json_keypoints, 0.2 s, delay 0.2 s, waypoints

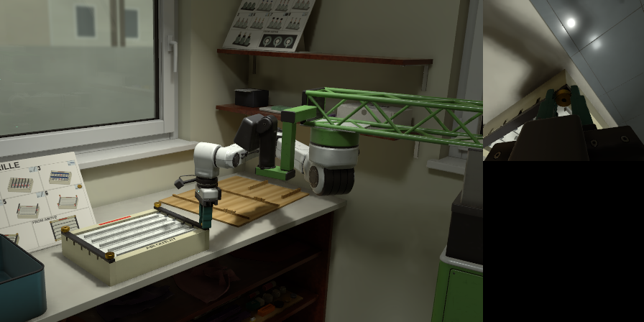R 695 129 93, 1 2 -100, -80 60 0, 24. Base. Camera -188 1331 678, 51 -82 -25, -84 -54 3
{"arm": {"points": [694.0, 126.0, 213.4, 713.2, 115.4, 93.3, 677.8, 142.0, 93.5]}, "base": [0.0, 0.0, 0.000]}

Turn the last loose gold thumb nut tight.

{"arm": {"points": [694.2, 125.8, 213.6, 694.9, 109.1, 93.1, 694.7, 148.8, 94.1]}, "base": [-0.1, 0.0, 0.000]}
